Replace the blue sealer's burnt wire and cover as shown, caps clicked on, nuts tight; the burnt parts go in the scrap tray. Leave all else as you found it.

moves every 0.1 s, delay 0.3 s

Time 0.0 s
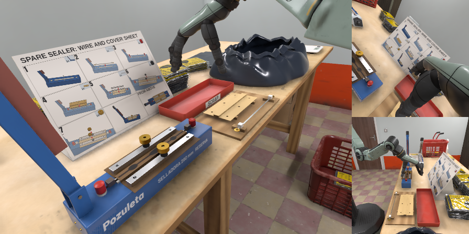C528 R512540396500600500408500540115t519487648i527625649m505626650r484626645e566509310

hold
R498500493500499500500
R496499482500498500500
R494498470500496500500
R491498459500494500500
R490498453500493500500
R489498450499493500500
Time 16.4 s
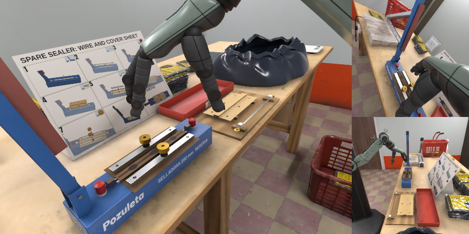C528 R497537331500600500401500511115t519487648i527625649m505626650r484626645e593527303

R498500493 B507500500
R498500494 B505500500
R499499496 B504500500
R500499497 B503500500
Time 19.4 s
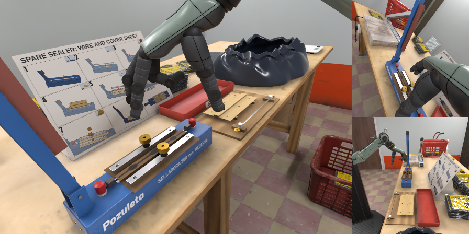C528 R497537331500600500401500511115t519487647i530625649m508626650r487549593e599518306

R500501501500505500500t500506501i500491501m500494500r500501497
R499502502500509500500t500509501i500489500m500491500
R497503502500512500500t500510500i500490500m500490500
R497505502500515500500t500510500i500490500m500489500
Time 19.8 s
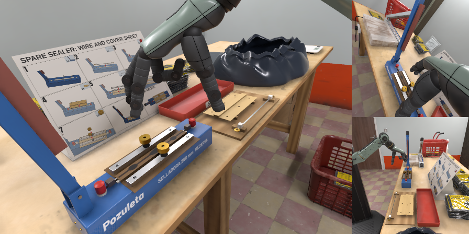C528 R497537331500600500401500511115t520487648i530624650m508625650r487548581e599518306

R497505502500517500500t500510500i500490500m500489500
R497505502501518500500t500510500i500489500m500489500
R497505503501518500500t500511500i500490500m500489500
R497505503500517501500t500511500i500489500m500489500
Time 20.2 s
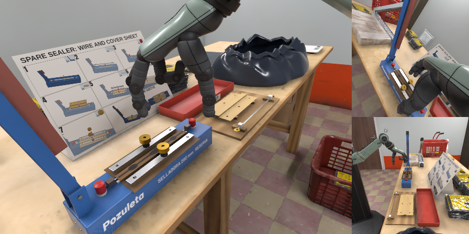C528 R496538332500600500404500529092t520500649i530609650m508613650r487548580e600518304

R496505503500517501500t500511500i500489500m500489500
R496505502501518500500t500510500i500489500m500489500
R497505502501518500500t500509500i500495500m500489500
R498505503500517500500t500509500i500495500m500495500
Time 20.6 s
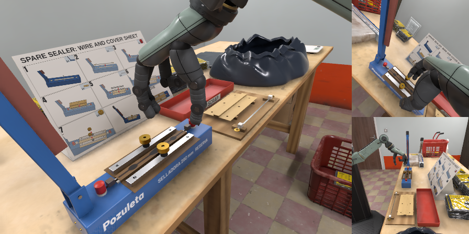C528 R495541334500600500416500554065t520513649i530596650m508599650r487548580e599518303

R497505503500517500500t500503500m500496500
R497505502500517499500t500503500
R497505502500517499500t500504499i500497499m500496499
R496505503500518500500t499500500i501500500m500499500
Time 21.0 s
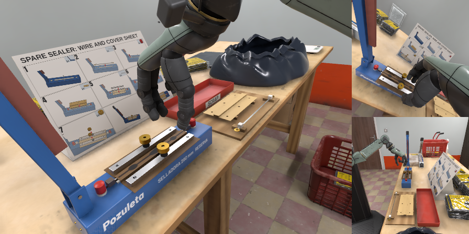C528 R493543335500600500433500575042t520525649i530586650m508586650r487548580e596517302

R496505503501518500500t500501500
R497505503501517500500
R497505503500517500500
R497505502500518500500
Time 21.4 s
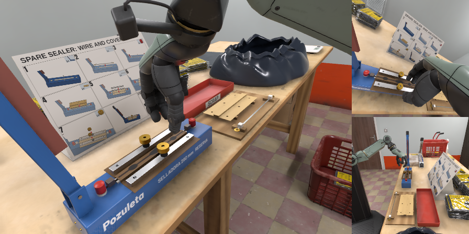C528 R492545336500600500456500590035t520528648i530582650m508583649r487548580e590516301

R497505502500518500500
R497505503500517499500
R497504503500516499500
R497505502500514500500
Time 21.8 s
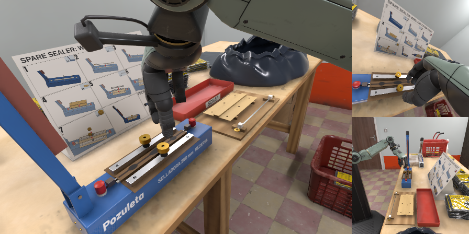C528 R490548337500600500482500598036t519528649i531583650m508583650r487548580e583513301

R498508501500509500500
R500509501500504500500
R500504500500502500500
R501501500
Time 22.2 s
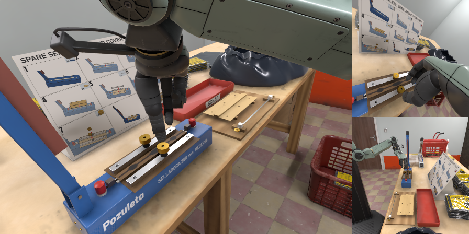C528 R489550339500600500507500600036t519528649i531583650m508583650r487548580e575510301

hold
hold
hold
hold
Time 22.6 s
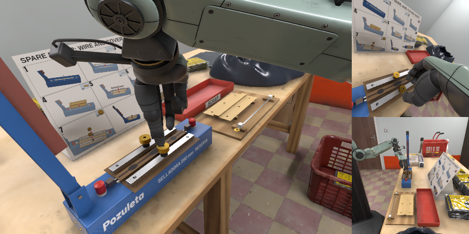C528 R489552339500600500511500599036t519528649i531583650m508583650r487548580e574509301

hold
R498507500500499500500t500503500i500498500m500498500
R497513501t500506499i499496499m500497499r500500499
R498514501t500501500i500498500m500499500r499500500
R499513500t500503500i500498500m500498500r500500499
R500512500t501510498i499495499m500495499r500500497
R500511500t500499500i500501500m500500501r501500500
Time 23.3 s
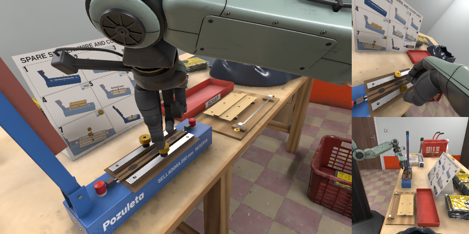C528 R488555339500600500510500599032t520531648i531582650m508582650r487548580e574509301

Rm500502500
R500502500r500500502
R500500500i500501500m500501500
hold
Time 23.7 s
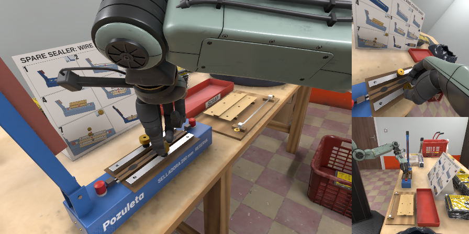C528 R488561339500600500510500599022t520537647i530578649m508578649r487548578e574509301

Rt500501500i500499500m500499500
R500500500500498500500t500505500i500496500m500495500
R500500500500497501500
R500500500500498501500i500495500m500495500
R501500500500498500500t500503500i500496500m500495500
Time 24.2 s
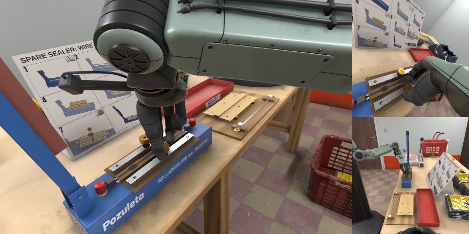C528 R488561339500600500510500599031t519531648i531581650m508581650r487548579e575510301

R501500500500498500500t500503500i500496500m500495500
R500500500500496500500t500498500i500495500m500499500
R500500500500485500500t500498500i500495500m500501499
R500500500500473500500t500502500i499500500m500498499
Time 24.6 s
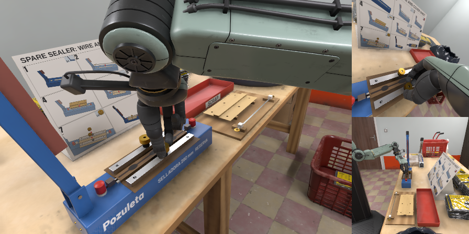C528 R488561339500600500506500600021t520535648i531576650m508575650r487548579e576510301

R501500500500466500500t501512497i499496498m500493498r500500499
R501500499500464500500t502523493i498491496m499489496r500500496
R501500500500465501500t502528490i498486494m499487494
R500500500500466501500t501525491i498486495r500500496
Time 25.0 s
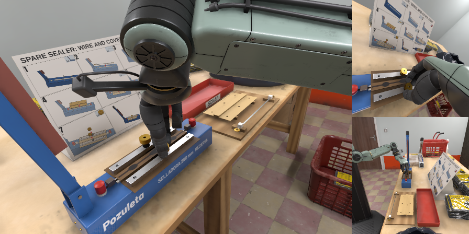C528 R488561339500600500484500599021t520534649i531573650m508575650r487548579e582513301

R500499500500467501500t500525491r500500497
R500499500500469501500r500500497
R500499501500471501500r500501497
R500499501500471501500
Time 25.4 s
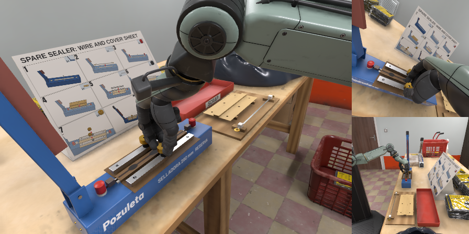C528 R488562339501600500436500577014t521538648i531572649m508571649r487548575e594517303

R500499500500471501500i498488496r500501497
R499499500499471500500
R499499501499471500500t499525491r500501497
R499499501500470500500
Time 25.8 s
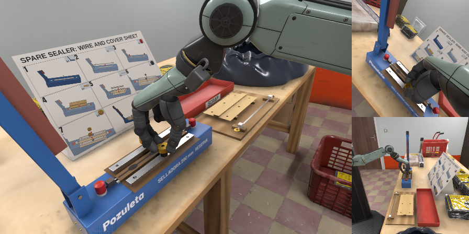C528 R488561339500600501408500540014t521538648i531572649m508571649r487549572e599518305

R499499500500469500500
R499499500500467500500r500501499
R499500501500466500500
R499500500499464500500
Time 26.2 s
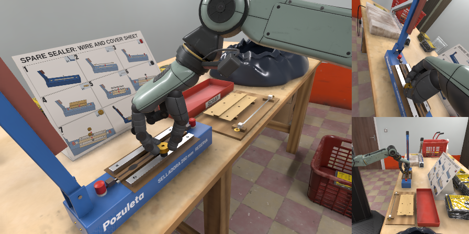C528 R488561339500600500400500496014t521538648i531571649m508571649r487550568e595516309

R499499500499462499500
R499500500500460499500
R498500500500458499500
R498499500500457499500
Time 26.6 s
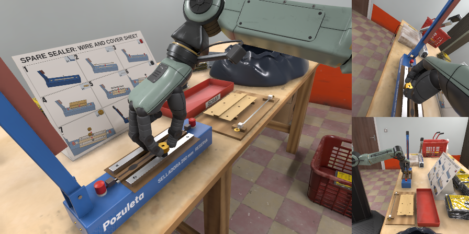C528 R488561339499600500415499447014t520538648i531571649m508571649r487551567e586512317

R499499500500458499500
R498500500500460499500
R498500499500462499500
R499499499501465499500
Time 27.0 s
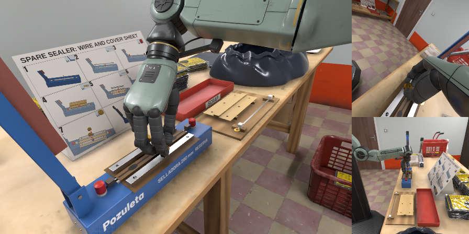C528 R488561339499600500463500407014t520538648i531571649m508571649r487551567e569502327

R499499499501473499500
R499499499500486499500
hold
hold
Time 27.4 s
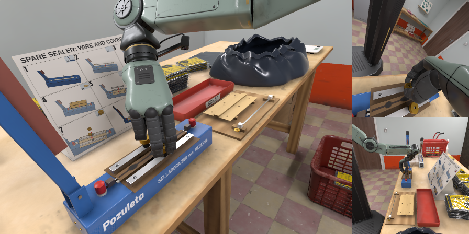C528 R488561339499600500520500402014t521539648i532571649m508571649r487551567e553488331

hold
hold
Rt498525491
hold
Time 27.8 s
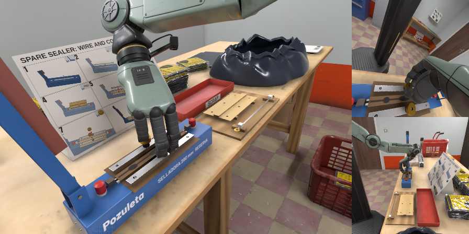C528 R488561339499600499531499405014t521538648i532571649m508571649r487551567e549484332

hold
R499500499501501500500t499514496i498494498m500493498
R499500499501505500500t500501500i500499500m500499500
R499500499501516499500t500499500i500501500m500501500
R499501500501528499500
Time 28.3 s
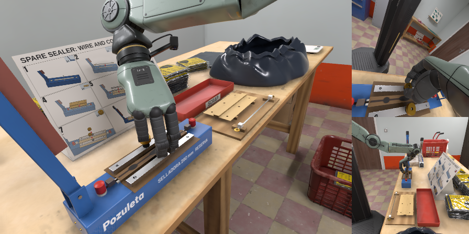C528 R488561339499600499531499405014t520539648i532571649m508572649r487551567e549484332

R500501500500535500500t500500499i500501499m500501499
R501501500500538500500t500499500
R501501500500540500500t500496500i500503500m500504500
R501501499500543500500i499503500
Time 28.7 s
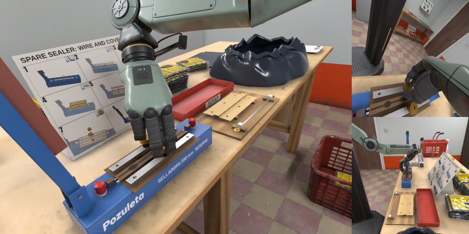C528 R488561339500600500509500400018t521536648i532574650m508573649r487551567e555490331

R502501499500544500500
R502501500500543500500i499502500m500502500r500499503
R501501500500541500500t499501500r500497507
R501501499500539500500i500501500m500502500r500497508
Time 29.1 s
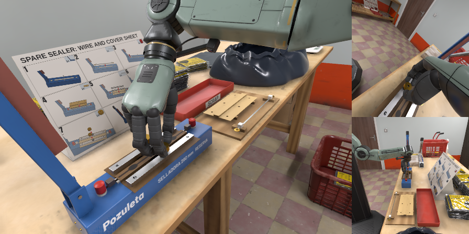C528 R487561339500600500451500413024t520533648i532576649m508576649r487551567e573504325

R501501499500537500500m500502501r500498507
R501501499501534501500r500500505
R501500500501532500500i500501501r500500504
R501500500500532500500
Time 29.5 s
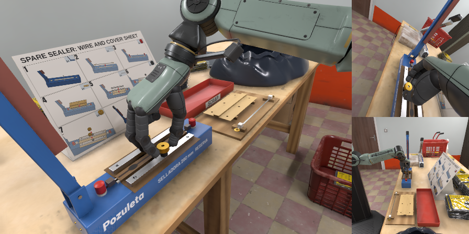C528 R488561339500600499409500458026t520533648i531578649m508578649r487548574e588513315

R500501500501531500500r500500501
R500501499501530500500
R500500499501529500500
R501501500501529500500
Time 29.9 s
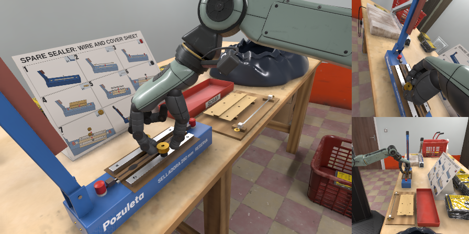C528 R488561339500600499400500507027t520533648i531580650m508580650r487548579e596517308

R501501500501530500500
R500501500500530500500
R499500499500531499500
R500500499500532499500
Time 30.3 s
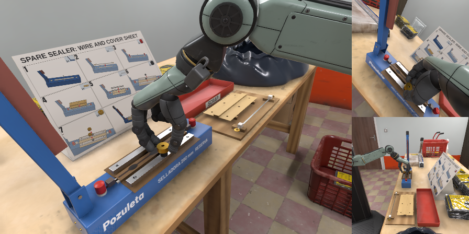C528 R488561339499600500413500550027t520533648i531580650m508580650r487548580e598518304

R500500500501534499500
R500500500501536499500
R499499499500537499500
R499500499500535499500
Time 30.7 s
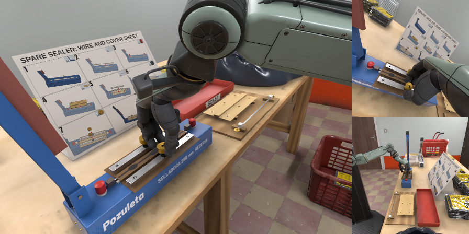C528 R488562339499600499446500584027t520533648i531580650m508580650r487548580e593516302

R500500500500527499500
R500499500500513499500
R500499500500503499500
hold
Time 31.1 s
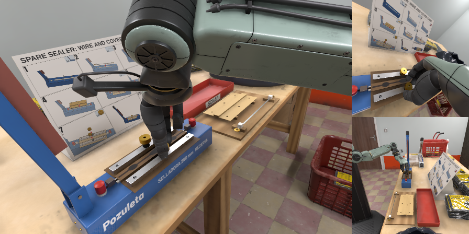C528 R488562339499600500498500600027t520533648i531580650m508580650r487548580e579512301

hold
Rt500502501i500495500m500497500
R500500500499498500500t500504501i500493500m500495500
R500500500499497500500t500504500i500493499m500495500
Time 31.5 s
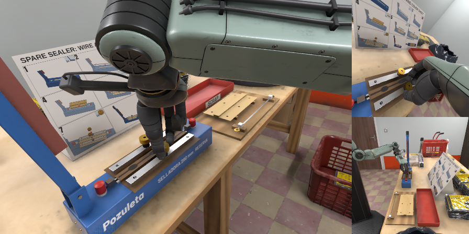C528 R488562339500600500510500599027t520533648i531580650m508580650r487548580e575510301

R501500500500498500500t500506500i499493500m500495500
R501500500501498500500t500501500i499498500m500495500
R501500500500495500500m500498500
R501500500500485500500t500507498i499496498m500498499r500500499
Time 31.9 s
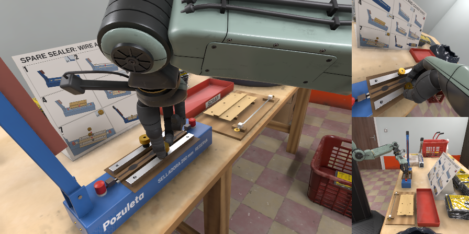C528 R488562339500600499508501600020t520536649i531574650m508575650r487548580e576510301

R501500500500473500500t501514496i499492497m500496497r500500497
R500500500500467500500t501518495i499490497m500494497r500500496
R500500500500465500500
R500500500500465501500t500516495m500494498r500500497
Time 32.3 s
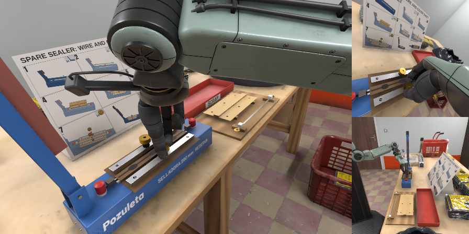C528 R488562339500600500496500600017t520536649i531573651m508573650r487548579e579512301

R500500500500466501500r500500497
R500500501500467501500r500500497
R500500501500469501500m500493497r500501497
R500499501499470501500r500501497
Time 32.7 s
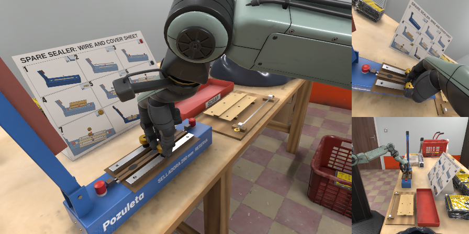C528 R488562339501600500447500585015t520538649i531572650m508573650r487548575e592516302

R500500501499471500500
R500500501500471500500r500501497
R500500500500471501500
R500500500499471501500
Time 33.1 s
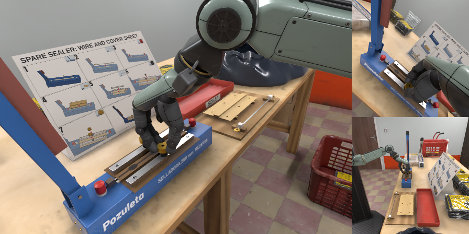C528 R488562339500600500414500550015t520538649i531572650m508573650r487549571e598517304

R499500501499470500500r500502499
R499500501499469500500
R499500500499468500500
R499500500500466499500
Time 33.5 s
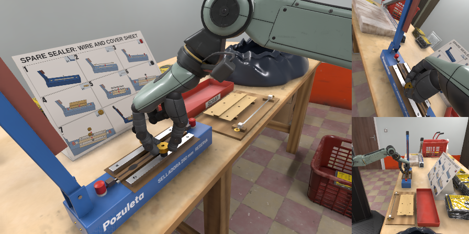C528 R488562339500600501400500508015t520538649i531572650m508573650r487550568e597517308

R499500500500464499500
R499500500499462500500
R499500500499460500500
R499500500500458499500
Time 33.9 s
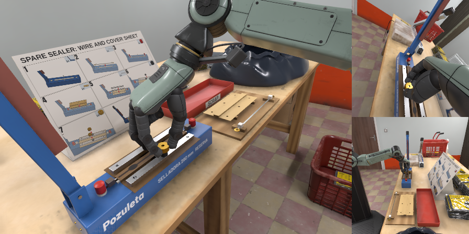C528 R488562339500600501408500460015t520538649i531571650m508572649r487552568e589514315

R499500500500457499500
R499500500500458499500
R499500500500460499500
R499499500500462499500
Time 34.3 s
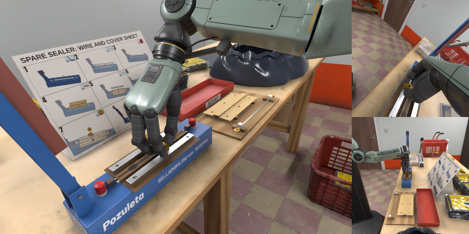C528 R488562339499600500448500415015t520538649i531571650m508572649r487552568e574505324

R499499499500465499500
R499500499501473499500
R499499499501486499500
hold
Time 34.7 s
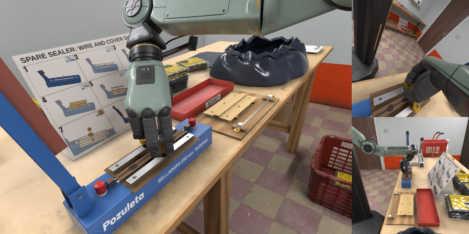C528 R488562339499600499507500400015t520538649i532571650m508572649r487552568e557491331

hold
R500500499500501500500t500513497i498493498m500496499
R500500499500505500500t500505499i499497499m500498499
R499500500501516499500t500499500i500501500m500501500
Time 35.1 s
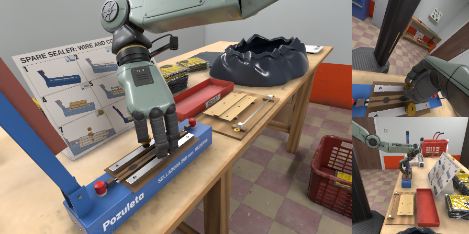C528 R488562339500600499531500405015t520538649i532572650m508572649r487552568e549484332

R499500500501527499500
R500500500500534500500i500501500m500501500
R500500500500538500500t500499500
R501501500500541500500t500498500i500502500m500503500
